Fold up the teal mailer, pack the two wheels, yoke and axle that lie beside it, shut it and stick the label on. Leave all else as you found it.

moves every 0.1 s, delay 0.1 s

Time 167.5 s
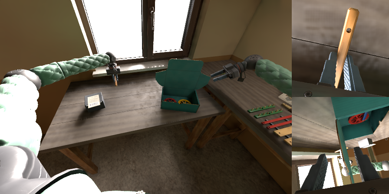C543 R615603408419557511483496401046e676578276 L433633454500600500403500477014e357569351 E517542

L518456482500509501500
L531473469500516501500
L541489460500521500500
L545498456500523500500e507501506
L546499454500524500500
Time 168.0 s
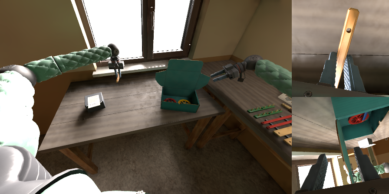C543 R615603409419557511483496401046e676578276 L449621439500600501400500506014e356565351 E517542

L547498454499524500500
L546498455499524499500
L546499455499524499500
L545499456500523500500e519505514
L547499457500524500500e525503518
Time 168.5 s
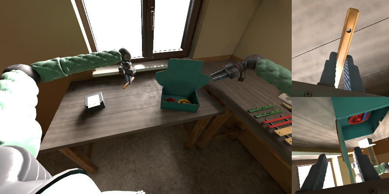C543 R615603409419557511483496401046e676578276 L472621415500600501412500547014e361566355 E517542

L549499459500524500500e528502520
L554499465499525500500
L557498474499525500500
L560498482500525500500
L561499488500524499500e554505528
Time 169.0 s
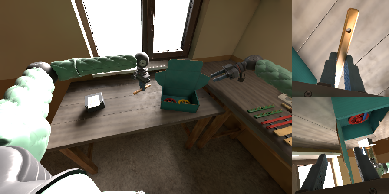C543 R615603409419557511483496401046e676578276 L500622400500600500441500581014e378568366 E517542

L562498493500523499500e558504527
L562498495500523500500e561504525
L563498496501524500500e565504523
L563498496501524499500e563503519
L561499496500523499500e563502516
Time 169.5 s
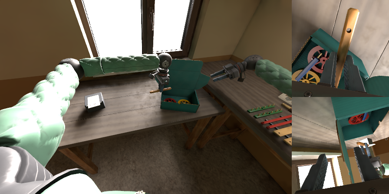C543 R615603408419557511483496401046e676578276 L533622397500600500480500598014e408569378 E517542

L556499496500521499500
L551498496500520499500
L544499497501517499500
L532508498501512500500
L521516498500508500500
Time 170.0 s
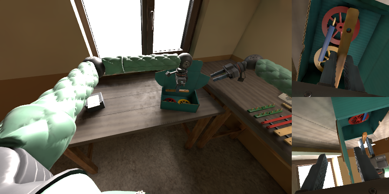C543 R614603408419557512483496401046e675578276 L558623396500600500512500599014e431569382 E517542

L509513499500504499500
hold
hold
L499498499500500500500
L499501499
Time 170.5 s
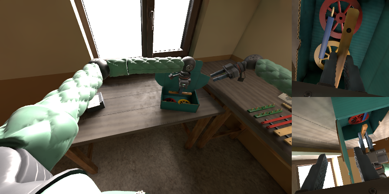C543 R614603408419557512483496401046e675578276 L561626396501600500516500599014e434571382 E517542

L499512499
L498524499500500501500e505513498
L497531499e507515498
L498529499e506515498
L498527499
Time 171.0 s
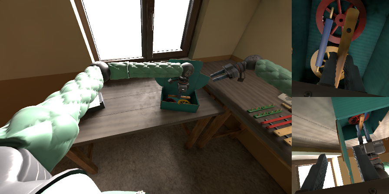C543 R614603408419557512483496401046e675578276 L560639396500600500516500599014e434576381 E517542

L499522499
L499518499
L499512499500500500516
L499506499
hold
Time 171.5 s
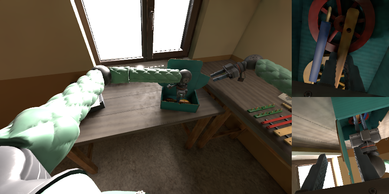C543 R614603408419557512483496401046e675578276 L560647395499600500516500599030e435581381 E517542

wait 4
L499499500
L498499500
L497499500
hold
hold
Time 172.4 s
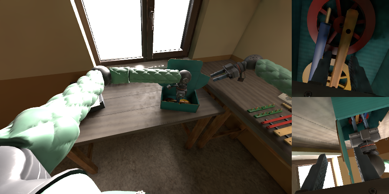C543 R614603408419557512483496401046e675578276 L559648396500600500516500599030e434581381 E517542

hold
L499482498
L499464497
L498449496e502477504
L494446496500500499500
L481451498499500493500
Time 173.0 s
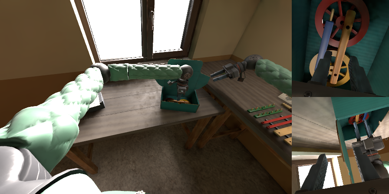C543 R614603408419557512483496401046e675578276 L559633394500600500516500599030e432572382 E517542

L466464500498500487505
L452476503497500482500
L447486503496500480500e424516480
L444491504495500479500e421519473
L445491504495500479505e423518468
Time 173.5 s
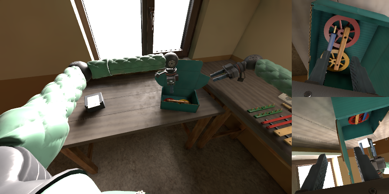C543 R614603408419557512483496401046e676578276 L539619395526596496516500599035e396575374 E517542

L446490505496500478500
L448489507496500478506
L451486516496500478500
L457482526495499477500
L467478535495499476500
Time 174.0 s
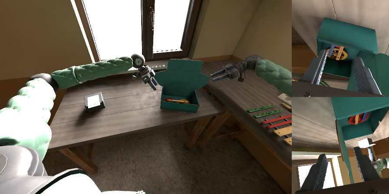C543 R615603409419557512483496401046e676578276 L513613402561578489516501599046e363582354 E517542

L480477540496500478500e492516489
L497480540498500484500e511512505
L513484535499500491500
L522489526
L522492519
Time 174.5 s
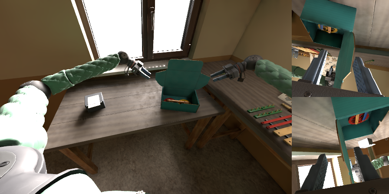C543 R615603409419558511483496401046e676578276 L509604421581557486516502599046e366587354 E517542

L514495509
L505497502
hold
hold
hold
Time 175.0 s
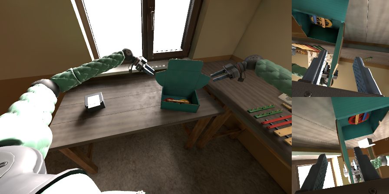C543 R615603408419557512483496401046e676578276 L514602425581558486516501599046e369588357 E517542

hold
L501499499
L501499499
L501499499
hold
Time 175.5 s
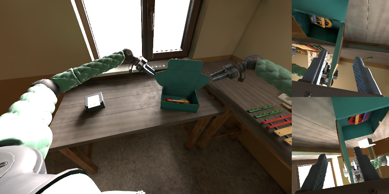C543 R615603408419557512483496401046e676578276 L514603425581558486516501599046e369588357 E517542

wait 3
R499498500 L499498500 B499499500
R499498501 L499498501 B498498500
R499498502 L499498502 B497498500
R499498503 L500498503 B496497501
R498499504 L499499505 B495496501
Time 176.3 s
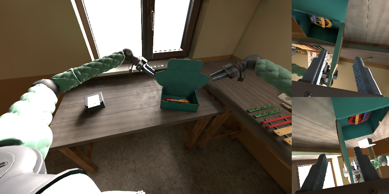C543 R614603409419557512483496401046e675578277 L514603426581558486516501599046e370588357 E517542

R498499505500501500500 L499499506 B494495501
R499499506 L498498507 B493494501
R499498507 L498498508500501500500 B492493502
R498498507 L498498509 B492492502
R498498509 L498499511e512501507 B491492502
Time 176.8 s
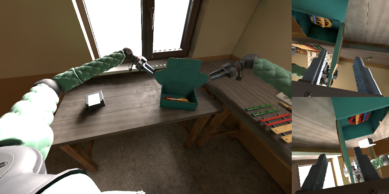C543 R614603413419557512483496402046e674578280 L513603430580557485517502599046e372588358 E517542

R497498510 L498499511e512501507 B490491502
R497498510 L498498511e512501507 B489491502
R497498510501501500500 L498498512 B488490502
R497498510 L498497513500501500500 B488490502
R497498512500501500500 L498498514 B488489502
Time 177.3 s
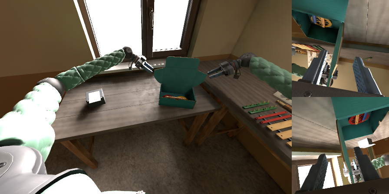C543 R612603419419557513482497402046e671578285 L512603436580557485517502598046e376588359 E517542

R498499513 L497498514 B488489503
R497499512 L497499514 B487489503
R496499512500501500500e486499520 L497499515 B486488503
R497497512 L498498514 B487488502
R498498513 L498497515500501500500 B487488503
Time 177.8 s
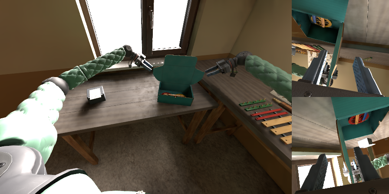C543 R611603425419557514481496402046e667577291 L511603444580557484518502598046e380588362 E517542

R497499513 L498498515 B487489503
R497499513500501500500 L498499515e518499509 B486489503
R497497512 L497498514501500500500 B487489502
R497497511 L497497513 B487489502
R498498512501501500500 L498498513 B487489502
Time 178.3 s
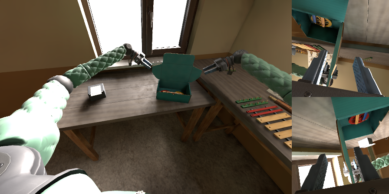C543 R609603433419557514480496402046e661577297 L510603453580557483519502598046e385587364 E517542

R498499512 L499499513500501500500 B488489503
R499498510 L499498512 B489490503
R498499510 L498499512 B489490502
R497499510 L498498511 B489491502
R497498508500501499500 L499497510 B490492502
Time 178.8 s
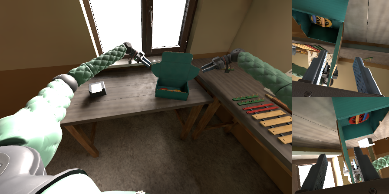C543 R608603439419557515480497402046e656576303 L509603460580557482520502598046e390586367 E517542

R498498507 L499498509 B491492502
R498498507 L499499508 B492493501
R499499507 L499498507 B493494502
R500499506e484497515 L499498507500501500500 B494495501
R499498504 L499498506e517497507 B495495501
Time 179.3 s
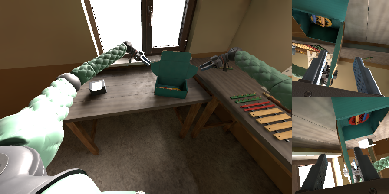C543 R607603444420558515479496402046e652575307 L508603465580557482520502598046e394586369 E517542

R499497503 L500498503 B495496501
R499498502 L499498502 B496497501
L500498501 B497498500
R500498500500501500500 L500498501
hold
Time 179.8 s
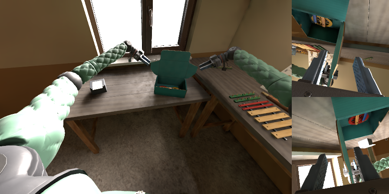C543 R607603445420558516479497402046e651574309 L508603467580557481521502598046e395585370 E517542

hold
hold
hold
R490504497502500500500 L511504494501500500500
R481511498504499500500 L521510491502500500500
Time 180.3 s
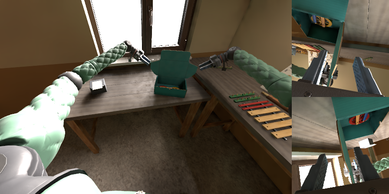C543 R607603445420558516478497403046e652575308 L508603467580557482521502598046e395585370 E517542

R477515500 L526514490
R480512503 L523513493
R482511502 L520512494
R486508501500500500460 L515509496501500500460
R492503500500500500460 L508503497501500500460
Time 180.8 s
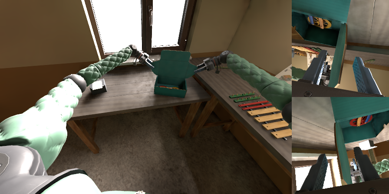C543 R596611446420557517479500402046e649580309 L519611463580557482521500598046e400590371 E517542

R497499499501500500460 L504500497500500500460
R500498499501500500464e490499509 Le511499504
L500498499500500500477
hold
L500498499
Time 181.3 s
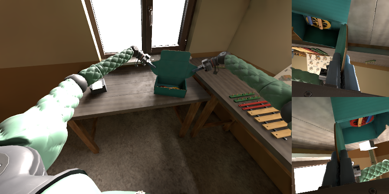C543 R595611447420557517479500402002e649579310 L521611463580557482521500598003e400589371 E517542

R501498498
hold
hold
R501498498500501500500 L500498499500499500500
R500499497500507500500 L500498497500493500500
R499499494500514499500 L499498494500486500500
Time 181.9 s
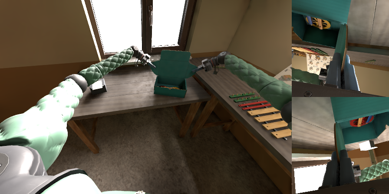C543 R595611447420557518478500403002e650579308 L521611463580557483520500598002e399589370 E517542

R498499491500522499500 L499498491500479500500
R497499490500527500500e525500474 L500498490500474500500
R496499490500529500500e525491473 L501498489500471501500
R495499491500529499500 L502498489500470501500
R495499492499527499500 L503499490500473501500
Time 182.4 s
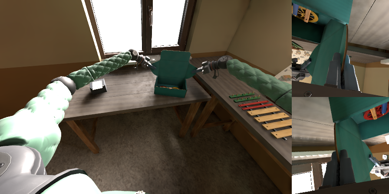C543 R593611443435557550439500421002e666576292 L521611459580557518478500597002e381587364 E517542

R495499494499523499500 L503499492500478501500e495486501
R496500495500520499500 L503499493500480501500
R495500495500519499500e499484504 L504499494500480501500
R495500495499519500500e497500504 L504499494500481500500
R494500496499519500500e494510507 L505499494500482500500
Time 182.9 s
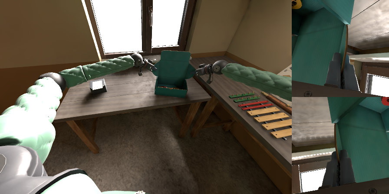C543 R591612441460557572413501451002e670565289 L522612456566557549441500581003e378583363 E517542

R494501496500520500500 L506499494500480501500
R493500497500523500500 L507499494500476500500
R491500497500527500500 L508500494500473500500
R490500498500528500500 L509500494500473500500
R491500499500528500500e474520528 L509499495500473500500e541517513
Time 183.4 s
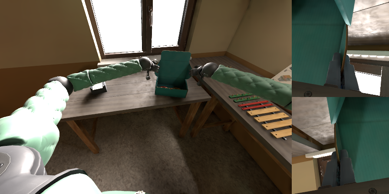C543 R587611440493557582400500491003e665575294 L525611453540557572413499549003e388592366 E517542

R492500500500525500500e473514529 L509500496500475499500e541513513
R492501499502521499500e475514525 L507501495502479499500
R494503495508515499500e483518514 L504503492508486498500
R495505491513508498500 L501505489513492497500
R496507488517503497500 L499507488516497496500
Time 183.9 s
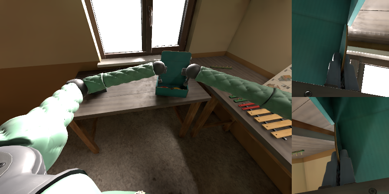C543 R583612438524549584404499528002e657582301 L528612450513549586401500515003e400598368 E517542

R497509487519501496500 L499508487518499496500
R497510489519500495500e498530490 L498510488519500496500
R497510490519500495500e496528492 L498512489519500495500
R498510491518500495500e495527493 L498512491518500496500
R498510492516500496500e494526494 L498511492516500497500
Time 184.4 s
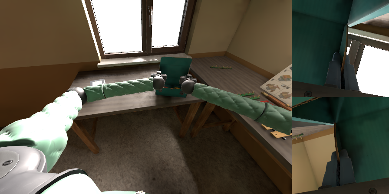C543 R581617433528518594404496529002e658596295 L527617445514518597401504514003e396609363 E517542

R499509493512500497500 L499510493512500497500
R499506495508500497500 L499508495508500498500
R499503497504500498500 L499505496504500499500e504505499
hold
hold
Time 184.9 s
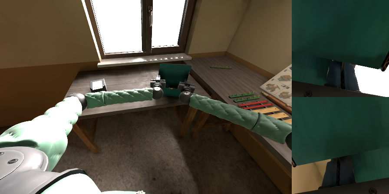C543 R581620431528499596404495528002e657602293 L527620443515499599401505515002e396613361 E517542

hold
L500498499500500500500
hold
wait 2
L500498499500500500500
hold
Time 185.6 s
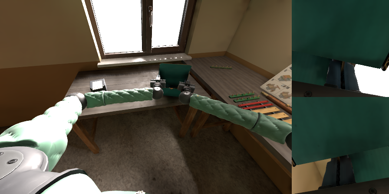C543 R581620431528500596404495528002e657602293 L527619443514499599401505514002e396613361 E517542

hold
hold
L500499499500500500520
hold
hold
hold
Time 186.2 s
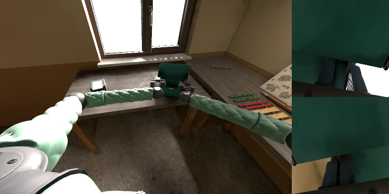C543 R581620431528501596404495528002e657602293 L527619443514500599401504514022e396613361 E517542

L500498498
L497499485
L493500470499501500505e491504494
L485494467494508509500e471484495
L477483475489516520506e451455498
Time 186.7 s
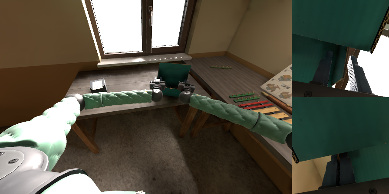C543 R581620431528501596404495528002e657602293 L524619434518504598402501518027e390612359 E517542

L470475486485521527500
L470475492484522529500
L474475496484522528506
L481477499485522527500
L484475502485521527506e485434503
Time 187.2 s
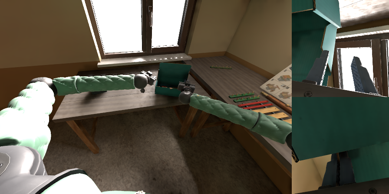C543 R581620431528501596404495528002e657602293 L511608430541543580424467556039e366578357 E517542

L490476504485520525500e497440507
L495475507485520525500
L500475511485521527506
L507473516483523529500
L514473519482524531508
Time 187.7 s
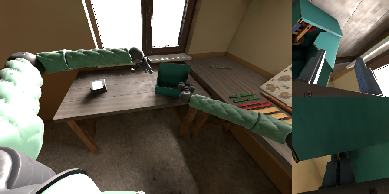C543 R581621431528501596404495528002e657602293 L509597436536579549469460586051e371551363 E517542

L521473519481526533500
L526476515483525531500
L535478510487519524500
L542483505491512517500
L549490497496506509500e568492517
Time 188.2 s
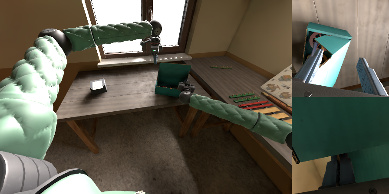C543 R581621431528501596404495528002e657602292 L523586443505599516519483597059e407535377 E517542

L553495491499502503500e558497512
L550499489e550501509
L546500489e548504508
L540500490e542505506
L532500490e534506504
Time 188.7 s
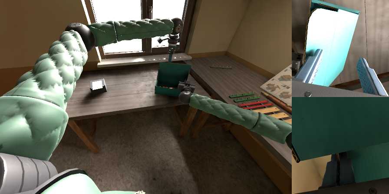C543 R581620431528501596404495528002e656602292 L548585439503599515521485597059e429532381 E517542

L517502487e520507503
L502506484e503507501
L495509483
L494512483
L495517484
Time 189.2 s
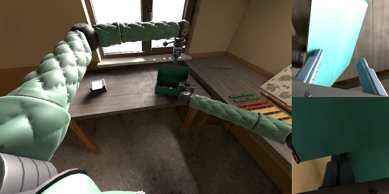C543 R580620430528499596404495528002e657602292 L552588432503599516521484596058e430533381 E517542

L496521487
R501499501 L497524491
L497525494500501500497
L498524496
L498523499e506513502
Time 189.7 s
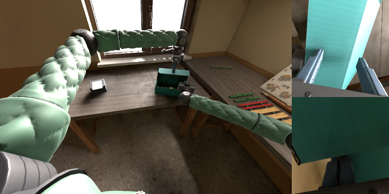C543 R580621430528499596404495528002e656603292 L551599428504599516521484596055e428539382 E517542

L499521503e509512502
L500519506
L501519508499500501500
L500519509
L500517507
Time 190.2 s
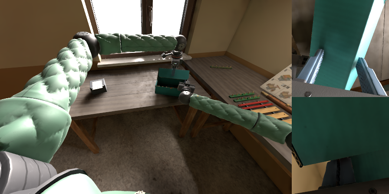C543 R581621431529501596404495529002e656602293 L552605432504599516521483596057e430541382 E517542

L498513504
L498510501
hold
L498507499499500501497
L498506499499500501496
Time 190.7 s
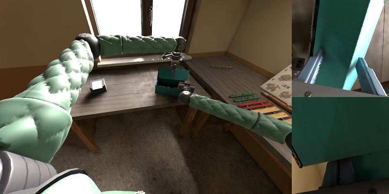C543 R581620431529500596404495529002e656602293 L552607433504599516521483596056e430542382 E517542

L498506498499500500508
L498506498499500500490
hold
L498506498498500501505
L498506497498500501506
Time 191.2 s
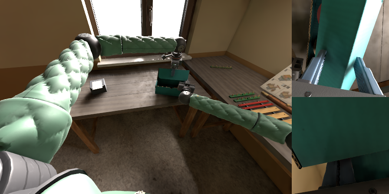C543 R581620431528500596404495528002e656602293 L552607433504598517521482596049e430542382 E517542

hold
L498504499
R499498499 L499498499500500500500
L499498499500500500497
L499499499
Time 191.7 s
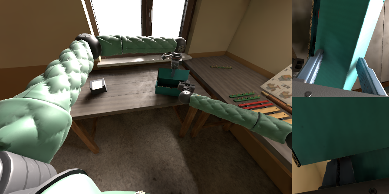C543 R581620431528501596404495528002e657602292 L552607433504598517521482596057e430542382 E517542

hold
hold
L497503500499500500500
L496507500498500500500
L496506500
L496506500499500501500
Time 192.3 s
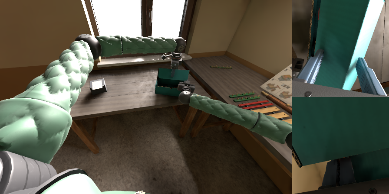C543 R580620431528500596404495528002e656602293 L552608433504599516521484596057e430543382 E517542

hold
hold
R500498500500500500514
hold
hold
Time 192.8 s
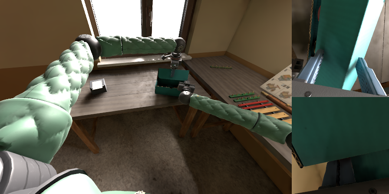C543 R581620431528500596404496528010e657602293 L552609434504599516521484596056e430543383 E517542

hold
R498499497
R495498485
R492499472e504505492
R493500467497498500500e510500487
